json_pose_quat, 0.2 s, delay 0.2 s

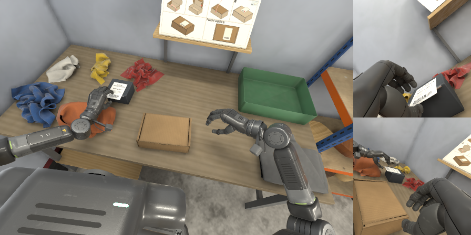R 484 -175 192, 7 52 -85, 55 70 47, 23, tips 15 27 124, 21 66 125, 4 66 125, -12 66 121, -28 68 109. L 598 322 98, 77 0 -64, -64 0 -77, 33, tips 15 -23 124, 21 -71 126, 4 -71 126, -12 -72 122, -28 -73 109. Base. Camera 133 -66 734, 55 6 -83, 19 -98 6
{"right": {"position": [0.484, -0.175, 0.192], "rotation": [0.046, -0.285, -0.919, -0.267], "gripper": 0.023, "thumb": [0.015, 0.027, 0.124], "index": [0.021, 0.066, 0.125], "middle": [0.004, 0.066, 0.125], "ring": [-0.012, 0.066, 0.121], "little": [-0.028, 0.068, 0.109]}, "left": {"position": [0.598, 0.322, 0.098], "rotation": [0.299, -0.643, 0.639, -0.299], "gripper": 0.033, "thumb": [0.015, -0.023, 0.124], "index": [0.021, -0.071, 0.126], "middle": [0.004, -0.071, 0.126], "ring": [-0.012, -0.072, 0.122], "little": [-0.028, -0.073, 0.109]}, "base": [0.000, 0.000, 0.000]}

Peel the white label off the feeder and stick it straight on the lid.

{"right": {"rotation": [0.046, -0.284, -0.919, -0.268], "middle": [0.004, 0.065, 0.126], "ring": [-0.012, 0.066, 0.122]}, "left": {"position": [0.615, 0.323, 0.079], "rotation": [0.298, -0.643, 0.639, -0.298]}}
